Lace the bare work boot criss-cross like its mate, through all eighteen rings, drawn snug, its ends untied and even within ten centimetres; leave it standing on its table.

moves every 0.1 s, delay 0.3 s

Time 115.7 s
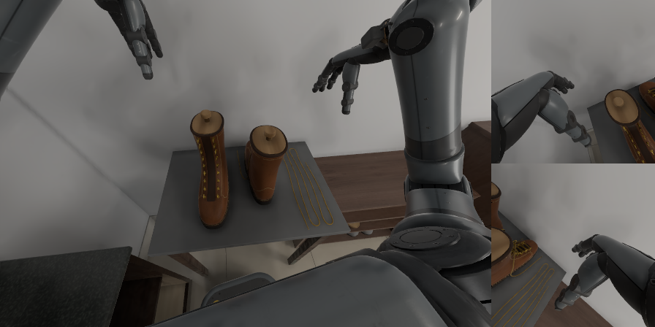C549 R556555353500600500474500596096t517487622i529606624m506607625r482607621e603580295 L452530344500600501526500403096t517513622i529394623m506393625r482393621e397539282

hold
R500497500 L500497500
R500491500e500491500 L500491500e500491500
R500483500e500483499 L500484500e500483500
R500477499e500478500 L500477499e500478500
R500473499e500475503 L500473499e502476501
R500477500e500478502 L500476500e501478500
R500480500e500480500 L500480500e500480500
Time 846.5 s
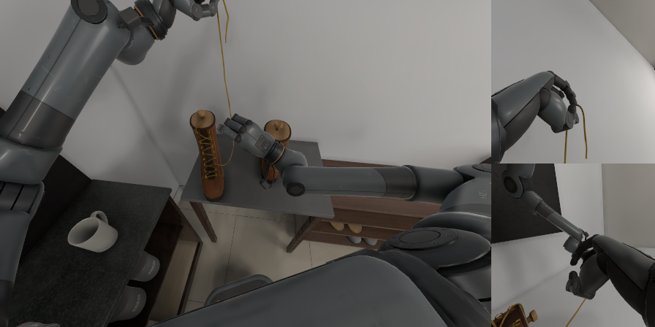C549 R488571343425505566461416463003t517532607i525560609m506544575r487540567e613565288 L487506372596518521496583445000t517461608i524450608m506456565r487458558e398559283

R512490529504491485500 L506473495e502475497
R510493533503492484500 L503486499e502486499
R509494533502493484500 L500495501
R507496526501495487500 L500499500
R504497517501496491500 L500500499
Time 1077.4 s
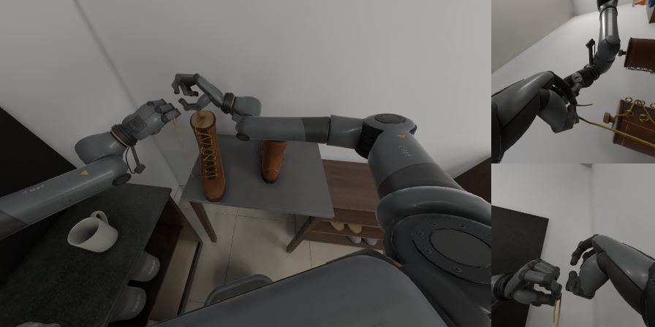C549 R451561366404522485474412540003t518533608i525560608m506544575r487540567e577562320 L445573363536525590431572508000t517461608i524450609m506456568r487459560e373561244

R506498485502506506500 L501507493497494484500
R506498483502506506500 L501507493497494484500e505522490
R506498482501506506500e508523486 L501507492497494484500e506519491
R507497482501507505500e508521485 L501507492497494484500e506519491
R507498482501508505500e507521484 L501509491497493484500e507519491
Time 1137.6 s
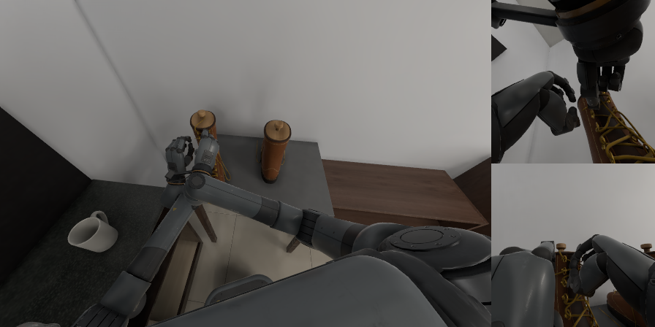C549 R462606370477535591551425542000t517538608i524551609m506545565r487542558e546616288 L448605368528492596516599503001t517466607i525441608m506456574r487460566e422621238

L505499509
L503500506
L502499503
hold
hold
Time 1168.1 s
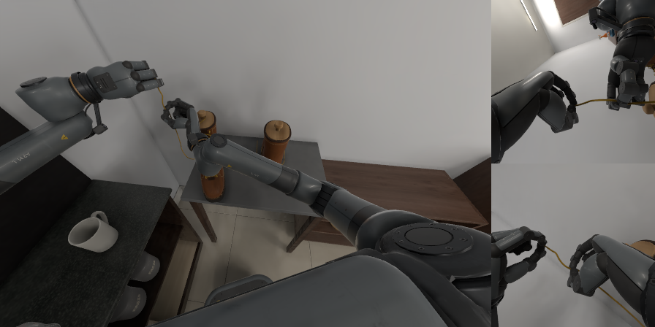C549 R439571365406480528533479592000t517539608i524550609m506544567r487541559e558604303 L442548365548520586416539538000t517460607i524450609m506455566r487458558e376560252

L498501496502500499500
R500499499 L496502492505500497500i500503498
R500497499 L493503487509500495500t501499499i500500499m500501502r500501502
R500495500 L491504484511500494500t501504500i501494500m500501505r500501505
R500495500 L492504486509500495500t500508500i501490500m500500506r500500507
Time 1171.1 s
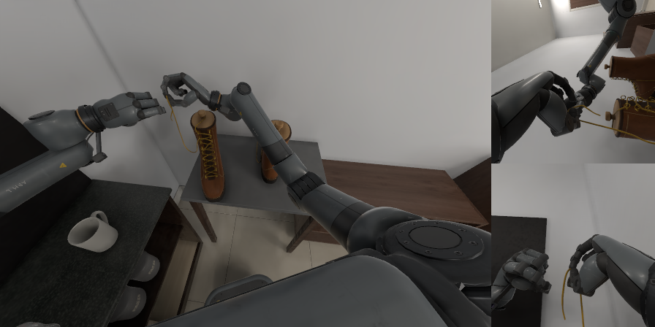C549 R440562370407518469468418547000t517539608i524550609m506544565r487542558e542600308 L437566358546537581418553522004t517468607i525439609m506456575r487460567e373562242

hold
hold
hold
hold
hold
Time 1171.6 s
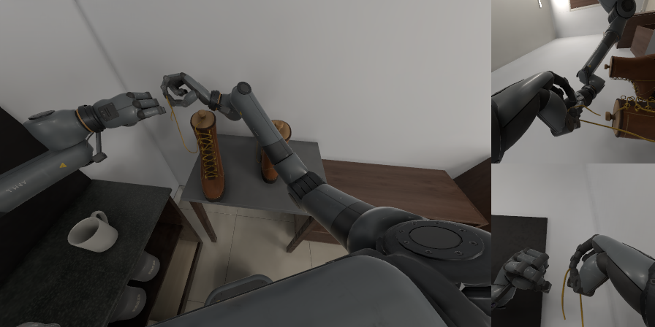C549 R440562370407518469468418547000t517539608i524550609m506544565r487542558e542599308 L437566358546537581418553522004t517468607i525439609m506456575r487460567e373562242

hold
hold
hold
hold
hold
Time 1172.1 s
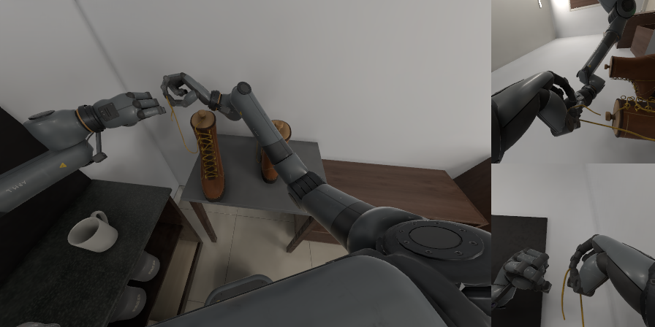C549 R440562370407518469468418547000t517539608i524550609m506544565r487542558e543599308 L437566358546537581418553522004t517468607i525439609m506456575r487460567e373562242

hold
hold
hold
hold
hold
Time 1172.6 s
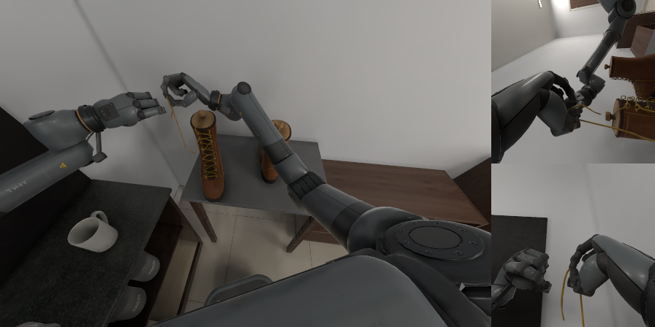C549 R440562370407518469468418547000t517539608i524550609m506544565r487542558e542599308 L437566358546537581418553522004t517468607i525439609m506456575r487460567e373562242

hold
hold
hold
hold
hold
L502501501500500503500
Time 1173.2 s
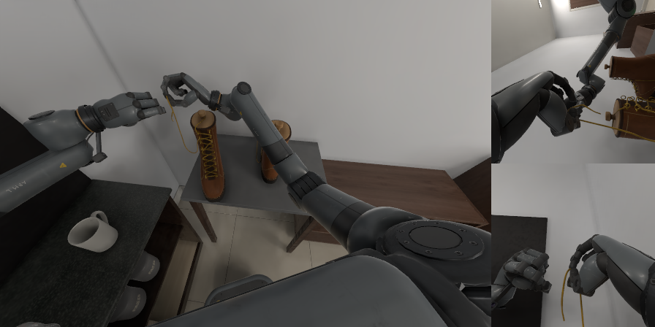C549 R440562370407518469468418547000t517539608i524550609m506544565r487542558e542599308 L437566358546537581418553522004t517468607i525439609m506456575r487460567e373562242

L504502502501499506500
L507502503503499511500
L509502504503499515500
L510503505503499517500
L510504505503499517500
L509505507503500513500
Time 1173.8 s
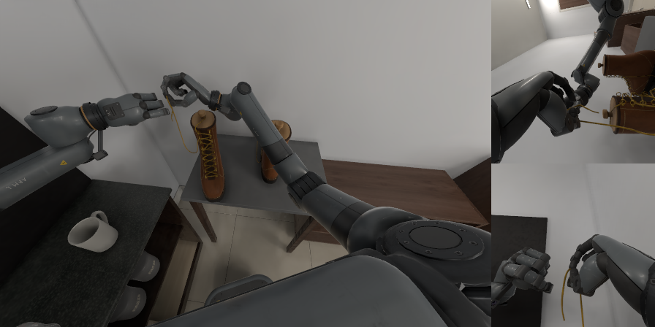C549 R440562370407518469468418547000t517539608i524550609m506544565r487542558e543599308 L439568359540540582412541523004t517468607i525439609m506456575r487460567e373560243

L508505508502500510500
L506505509
L504504509500499502500
L502503506
L501501503
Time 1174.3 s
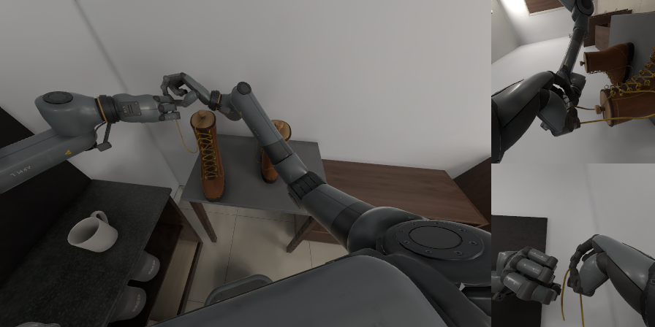C549 R440562370407518469468418547000t517539608i524550609m506544565r487542558e542599308 L444570363529544585404517523004t517468607i525439609m506456575r487460567e374553248

hold
L500500500
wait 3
Lt500497500i500502500
Lt500495500i499505500
hold
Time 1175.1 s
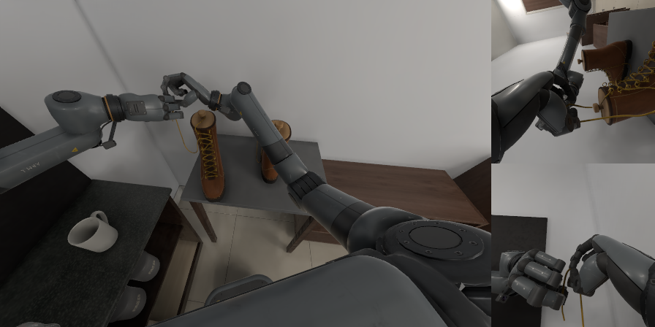C549 R440562370407518469468418547000t517539608i524550609m506544565r487542558e542599308 L444572365527545585404517522004t517468607i525439609m506456575r487460567e375554251

Lt500496500i499505500
Lt500497500i499505500
Li499505500
Lt500497500i499505500
Lt500496500i499505499
Li499505498
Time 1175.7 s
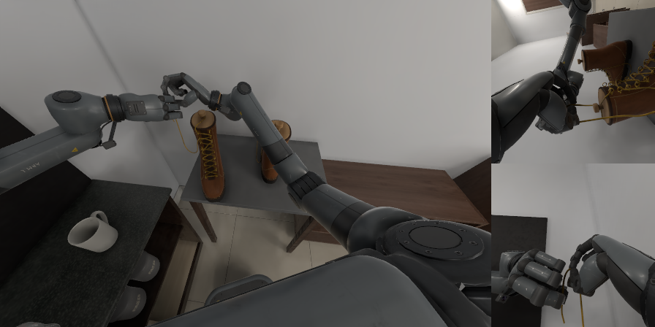C549 R440562370407518469468418547000t517539608i524550609m506544565r487542558e542599308 L444572365528545585404517522000t517463607i525446609m506456575r487460567e375554251

Lt500499499i500501499
Lt501497498i500504498m500500499r500500499
Lt501495497i500505496m500500497r500500497
hold
Lm500500497r500500497
Li500504498m500500497r500500497
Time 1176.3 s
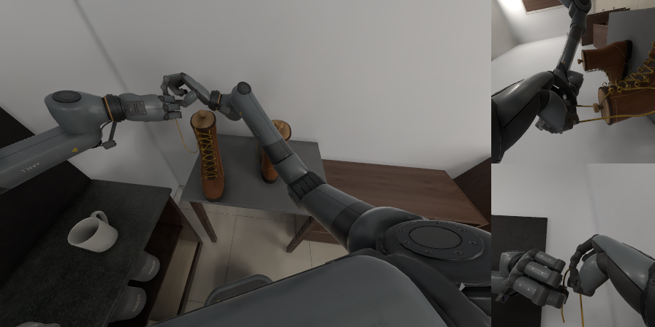C549 R440562370407518469468418547000t517539608i524550609m506544565r487542558e542599308 L444572365528545585404517522000t517462608i524449610m506456575r487460567e375554251

L502499499m500500497r500500497
L504498498m500500497r500500497
L505497497m500500497r500500497
L505497497m500500497r500499498
L504498498m500500497
L502499499r500499499
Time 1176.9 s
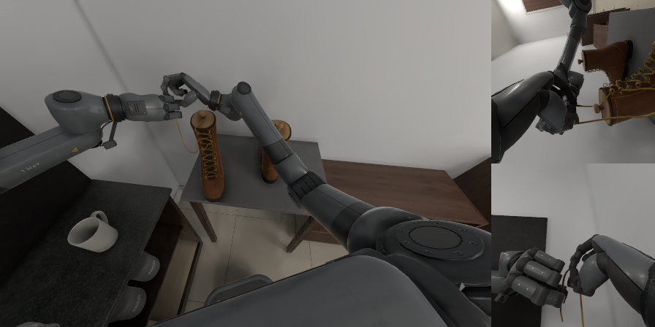C549 R440562370407518469468418547000t517539608i524550609m506544565r487542558e543599308 L445571365528545585404517522000t517461607i524450609m506456569r487460561e375553251

Lr500499499
Lr500499499
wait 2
Rt501503498i500497498m500500501
Rt500499499i500503499m500500504r500499504
Rt500495500i501508500m500499507r500499505
Rt500494500i501510500m500499508r500499506
Rt500494500i501509500m500500506r500499505
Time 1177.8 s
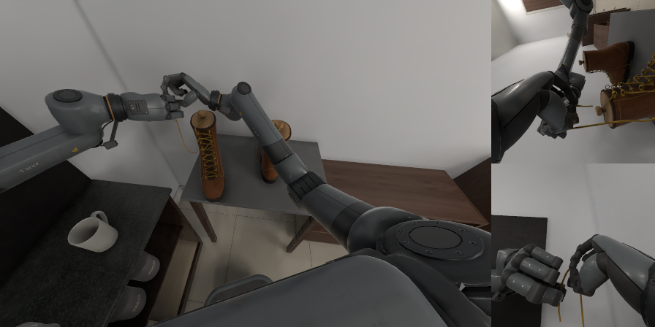C549 R440562370407518469468418547000t517539608i524550609m506544565r487542558e542599308 L447570364527545585404517522000t517461607i524450609m506456565r487458558e375553251

Ri500505500r500499504
Rt500499500i500501500
Rr500500501
hold
hold
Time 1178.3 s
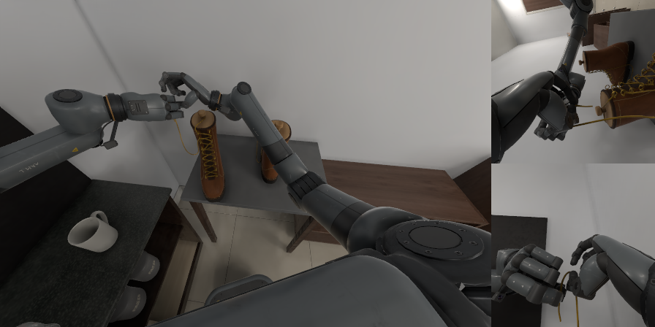C549 R440562370407518469468418547003t517533607i525561608m506543574r487540566e542599308 L447570364527545585404517522000t517461607i524450609m506456565r487458558e375553251

R501500500500500499500
R503500501501500498500
R504500501501500498500 Le499493501
R502500501 Le499485499
R501500500500500499500e500500500 Le500479499
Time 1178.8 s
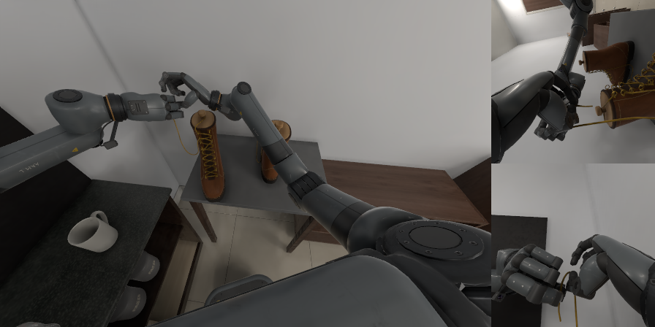C549 R440562370407519469468418547003t517533607i525560608m506544575r487540567e543599308 L447570364528545585404517522000t517461607i524450609m506456565r487458558e375553251

Re501500501 Le501478499
Le501480499
Le502480500
Le503480501
R504500502501500497500 L500500499
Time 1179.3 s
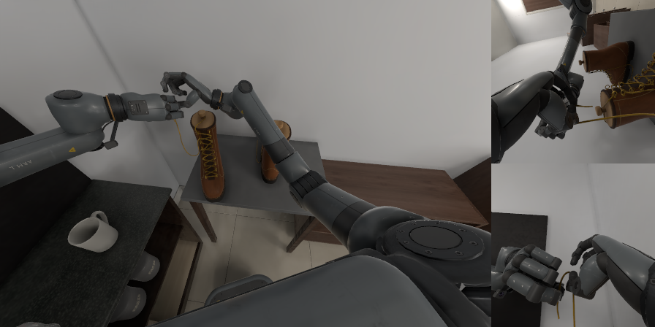C549 R441562370407521469465418546003t517533607i525560608m506544575r487540567e544599308 L447570364528544585404517522000t517461607i524450609m506456565r487458558e375545251

R511500504503500491500 L499501499500500499500
R517500505505501488500 L497504499500500496500
R519501504505503488500 L496507498501499492500
R518503502505507490500 L493510497501497487500
R515504498505510494500 L490513497501496484500
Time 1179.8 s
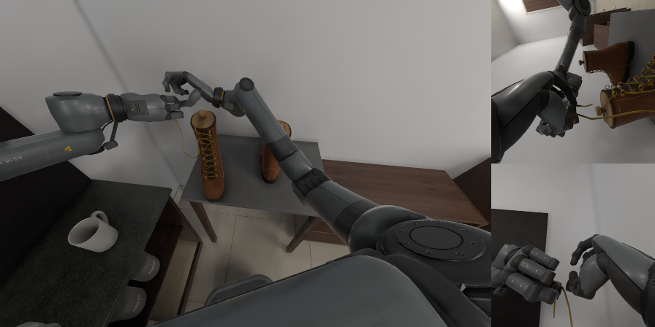C549 R443562371409527469461420545003t517533607i525560608m506544575r487540567e547597310 L446571364528544585404518522000t517461607i524450609m506456565r487458558e376538251

R513505495504512497500e529506491 L489514496501496482500e496528489
R512505495504513499500e528507489 L490514496501496482500
R512505495505513500500e525508488 L490513497501495482500
R512505494505512500500 L490514497500495481500
R511506494505512500500 L491514497500495481500
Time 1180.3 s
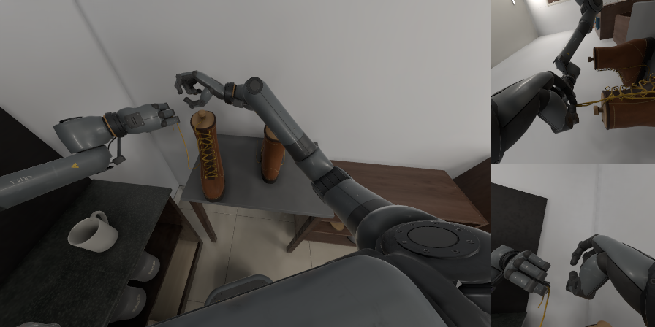C549 R452565372411543485455423545003t517533607i525560608m506544575r487540567e562597309 L442576363534536587410541518000t517461607i524450609m506456565r487458558e373551246

R510506494506512501500 L491513497500495482500
R511505494506512501500 L492513497499494482500
R512505494506511501500 L493513497498494482500e503520491
R512506495506511501500 L494513497498494483500
R511507495506511502500 L496513498498493483500
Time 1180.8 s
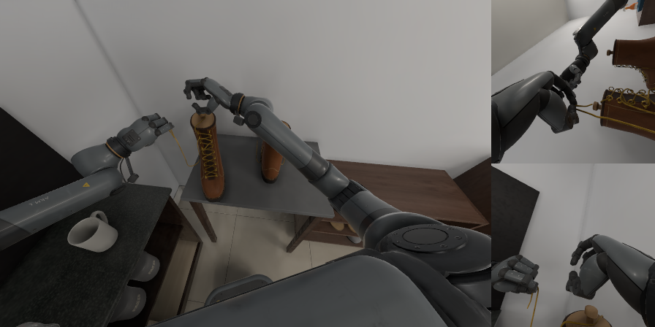C549 R458568369411544510465419546003t517533607i525560608m506544575r487540567e571603301 L437583361537524590429569511000t517461607i524450609m506456565r487458558e373565241

R511507495506510502500 L498514498497493482500
R511507495507510501500 L499514498497493482500
R511507495507510502500 L500514498497493483500
R511506495507509502500 L501514498497493483500
R511506495507508502500 L501514498497493483500e510521496
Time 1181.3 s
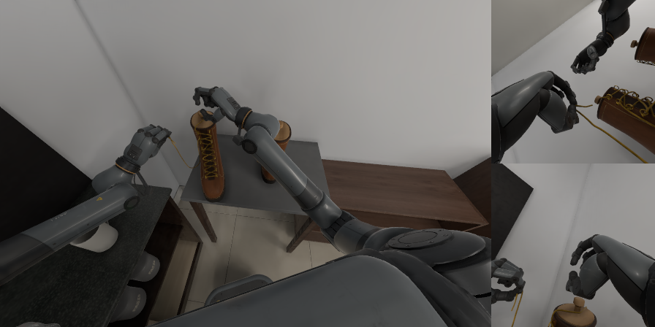C549 R465571367414539532476413543003t517533607i525560608m506544575r487540567e565616285 L434590360533517593455589500000t517461607i524450609m506456565r487458558e376578237

R511507496506508503500 L502513498497493483500
R510508496507508503500 L502513498497492483500
R510508496507507503500 L501514498497492484500
R509508497507507504500 L502512498497492484500
R508509499507506504500 L504510499496492483500
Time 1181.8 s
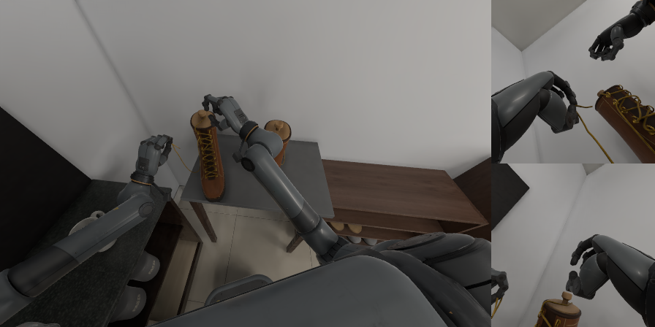C549 R471574365420531551486407534003t517533607i525560608m506544575r487540567e560623270 L434597359525513596487599490000t517461607i524450609m506456565r487458558e382590234

R507511500507506504500 L506508499496492483500
R508512502507506504500 L509504500497492484500
R507511503507505505500 L511501500497492484500e518517502
R506512503507505505500 L513499500496491484500e519516503
R506513503506505505500 L513498500496491484500
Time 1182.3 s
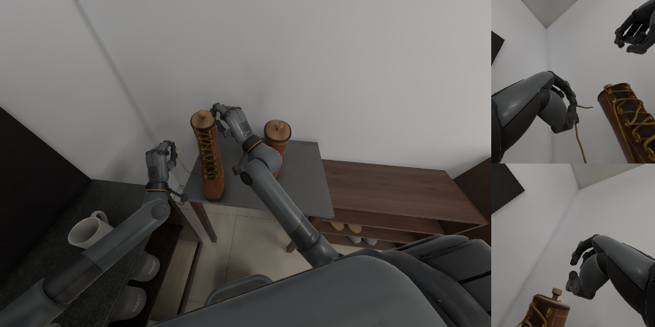C549 R476579364426518565496403523003t517533607i525560608m506544575r487540567e559625260 L435604358515513598521596484000t517461607i524450609m506456565r487458558e390602231

R506512503506505506500 L513497500496491484500
R506512503507504506500 L514497500496491484500
R505512504507504506500 L514497501496491484500
R504513504505503506500 L514497501496491484500
R501513504504502505500 L514496501496490484500
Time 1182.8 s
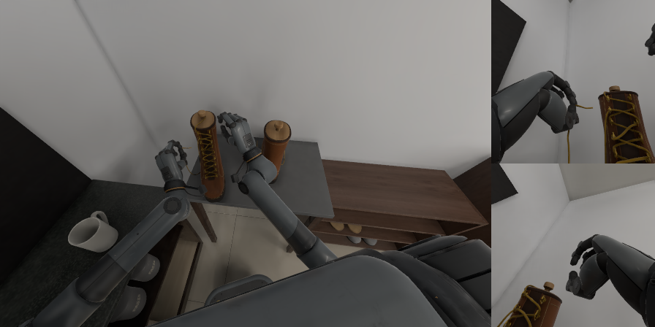C549 R480585366432502573508401510003t517533607i525560608m506544575r487540567e559625258 L441604358503517598552584483000t517461607i524450609m506456565r487458558e402612233

R498515504503502503500e503499512 L514496501496490486500
R494517505502501502500e503498514 L515496502496491487500
R492518506 L516496504497494490500
R491516505 L517495506498496494500e516500518
R492513503 L516496506499498497500e508497519
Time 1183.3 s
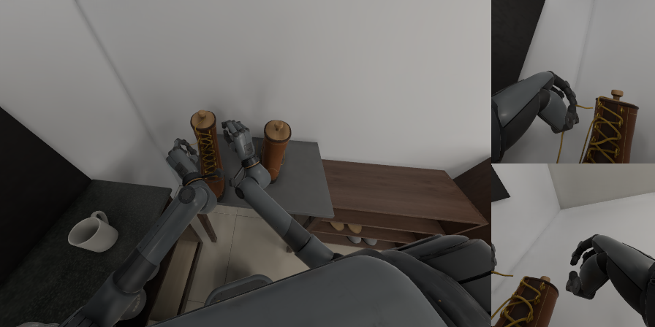C549 R482592368437489577517402500003t517533607i525560608m506544575r487540567e560625262 L448602359492526596576564489000t517461607i524450609m506456565r487458558e418620237

R495508502e501498506 L514497505e507497514
R498504501e503498506 L509497504e506499508
L505498502e503500504
hold
hold
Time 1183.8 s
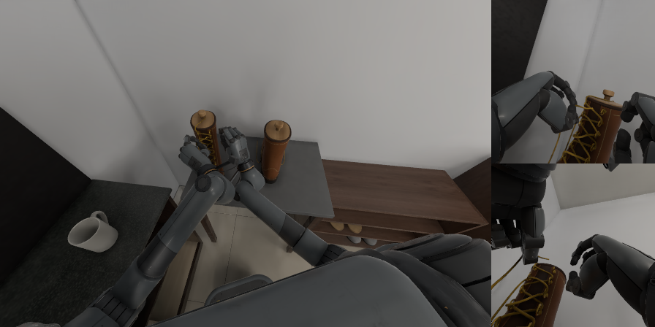C549 R479599371437487577518402499003t517533607i525560608m506544575r487540567e559624266 L457601361488530595583555493000t517461607i524450609m506456565r487458558e427620245

hold
hold
hold
hold
hold
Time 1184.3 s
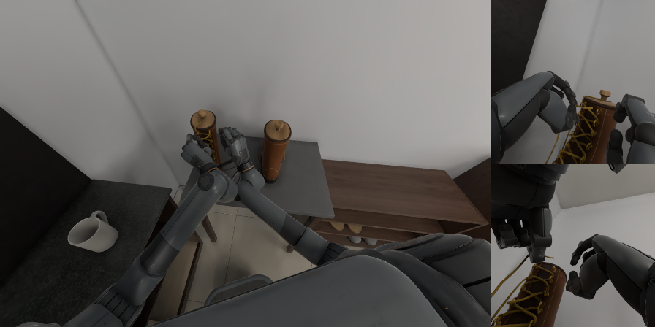C549 R478600371437488577518402499003t517533607i525560608m506544575r487540567e559624267 L458600362489530595583555493000t517461607i524450609m506456565r487458558e428620246

L499500500500500502500
L498499500499501506500
L497497501498502511500
L497496502498503514500
L496496502497504516500
L495495502497504517500
L495495502497504517500
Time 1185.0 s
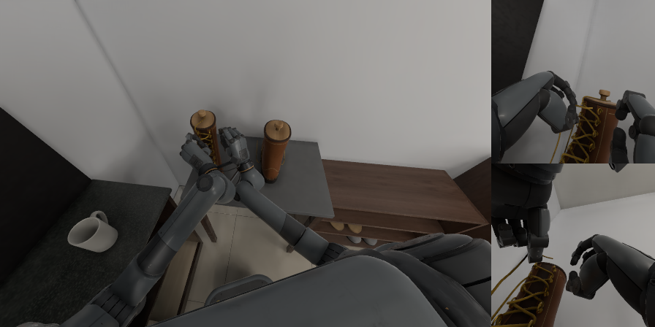C549 R478600371437488577518402499003t517533607i525560608m506544575r487540567e559624267 L457599362487530594578562491000t517461607i524450609m506456565r487458558e425620246

L496496503497504516500
L497498505498503512500
L498498506499502508500
L499499507499501504500e495495507
L500499507
